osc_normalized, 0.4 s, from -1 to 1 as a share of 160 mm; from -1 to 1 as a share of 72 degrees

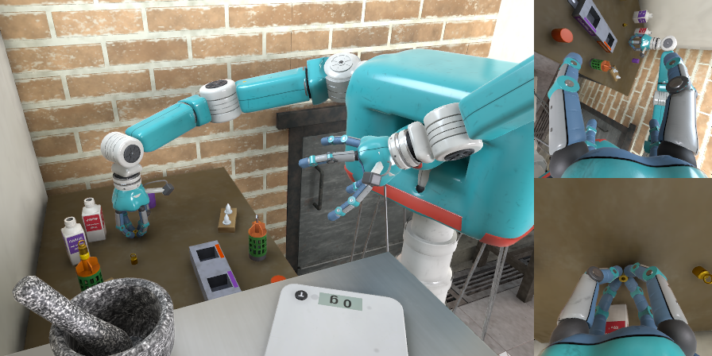R 568 -448 14, 1 -1 -100, 96 28 1, 10, tips 0 -10 123, 11 0 123, 0 13 123, -12 0 123. L 350 -38 251, 33 -77 -54, 80 -7 59, 126, tips 0 73 123, 73 0 123, 0 -73 123, -73 0 123. Base. Camera 850 390 587, -57 -68 -46, -77 64 0

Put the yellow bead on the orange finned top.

[-0.035, 0.051, 0.060, 0.000, 0.001, 0.042, 1.00, 0.000, 0.000, 0.000, 0.000, 0.000, 0.000, 0.000, 0.000, 0.000, 0.000, 0.000, 0.000, 0.000, 0.000, 0.000, 0.000, 0.000, 0.000, -1.00, 0.000, 0.000, 0.000, 0.000, 0.000, 0.000, 0.000, 0.000, 0.000, 0.000, 0.000, 0.000, 0.000, 0.000, 0.000]
